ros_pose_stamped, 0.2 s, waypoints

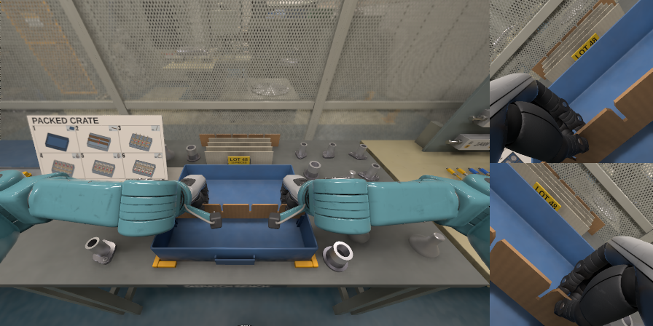R 414 -115 974, 9 -1 -100, 100 2 9, 0, tips 15 39 124, 24 53 126, 6 53 125. L 414 116 976, 10 0 -99, -99 -1 -10, 0, tips 15 -40 125, 25 -53 126, 6 -54 125. Base. Head 0 41. Camera 160 0 1350, 75 0 -66, 0 -100 0
right_pose: {position: {x: 0.4138, y: -0.1151, z: 0.9742}, orientation: {x: 0.701, y: 0.712, z: 0.029, w: 0.035}}
right_gripper: {position: 0.0000}
right_thumb: {thumb_x: 0.0152, thumb_y: 0.0394, thumb_z: 0.1238}
right_index: {index_x: 0.0237, index_y: 0.0531, index_z: 0.1255}
right_middle: {middle_x: 0.0057, middle_y: 0.0529, middle_z: 0.1249}
left_pose: {position: {x: 0.4137, y: 0.1163, z: 0.9755}, orientation: {x: -0.709, y: 0.704, z: -0.035, w: 0.036}}
left_gripper: {position: 0.0000}
left_thumb: {thumb_x: 0.0154, thumb_y: -0.0399, thumb_z: 0.1245}
left_index: {index_x: 0.0247, index_y: -0.0529, index_z: 0.1263}
left_middle: {middle_x: 0.0056, middle_y: -0.0537, middle_z: 0.1248}
base: {forward: 0.0000, left: 0.0000, turn_left: 0.000}
head: {pan: 0.001, tilt: 0.722}

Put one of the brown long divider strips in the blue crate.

right_pose: {position: {x: 0.4138, y: -0.1151, z: 0.9492}, orientation: {x: 0.701, y: 0.712, z: 0.018, w: 0.043}}
right_thumb: {thumb_x: 0.0172, thumb_y: 0.0579, thumb_z: 0.1167}
right_index: {index_x: 0.0215, index_y: 0.0442, index_z: 0.1222}
right_middle: {middle_x: 0.0052, middle_y: 0.0455, middle_z: 0.1211}
left_pose: {position: {x: 0.4137, y: 0.1163, z: 0.9455}, orientation: {x: -0.709, y: 0.704, z: -0.034, w: 0.033}}
left_thumb: {thumb_x: 0.0162, thumb_y: -0.0601, thumb_z: 0.1164}
left_index: {index_x: 0.0205, index_y: -0.0410, index_z: 0.1213}
left_middle: {middle_x: 0.0053, middle_y: -0.0455, middle_z: 0.1203}
base: {forward: 0.0003, left: -0.0001, turn_left: 0.000}
head: {pan: -0.001, tilt: 0.730}
